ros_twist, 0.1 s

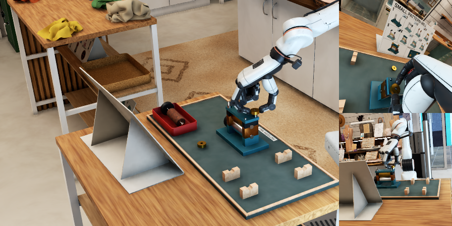R 536 155 132, 0 1 -100, 98 -21 0, 12, tips 20 43 154, 25 89 156, 9 64 89, -14 60 79, -31 60 72. Camera 970 1722 994, -9 -88 -46, -99 14 -8

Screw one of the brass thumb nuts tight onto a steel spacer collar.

twist: {linear: {x: -0.002, y: 0.008, z: 0.005}, angular: {x: 0.00, y: 0.00, z: 0.00}}
gripper: {position: 0.015}
thumb: {thumb_x: 0.000, thumb_y: -0.015, thumb_z: 0.001}
index: {index_x: 0.000, index_y: 0.000, index_z: 0.000}
middle: {middle_x: 0.000, middle_y: 0.000, middle_z: 0.000}
ring: {ring_x: 0.000, ring_y: 0.000, ring_z: 0.000}
little: {little_x: 0.000, little_y: 0.000, little_z: 0.000}
